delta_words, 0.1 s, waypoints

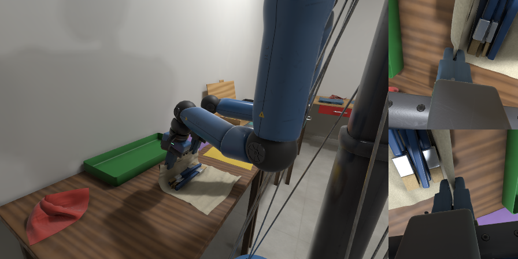R 12 370 817, -26 95 17, -80 -31 51, 7. L -78 370 676, -26 95 16, 80 30 -52, 3. Base. Camera 456, 1 32 95, 100 -4 0

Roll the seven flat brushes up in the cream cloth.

R right 5 up 1 near 3 tipaway 0 open 1 L right 4 up 2 near 3 tipaway 0 close 1 B500500500
